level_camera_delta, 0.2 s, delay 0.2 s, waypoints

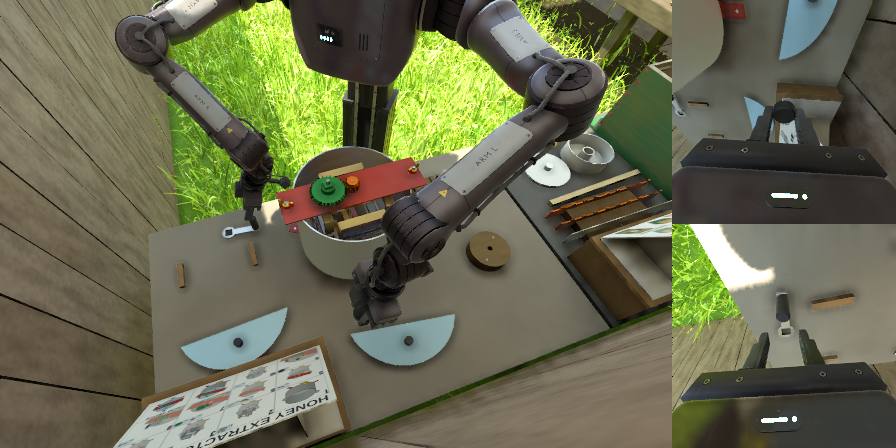R -279 836 571, -33 94 -7, 21 0 -98, 41. L 41 681 211, -25 97 -8, 30 0 -95, 31. Base. Camera 945, -1 85 53, 100 1 0

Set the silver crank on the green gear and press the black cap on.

R500502500500499500500 L500500501499500500469 B500499500
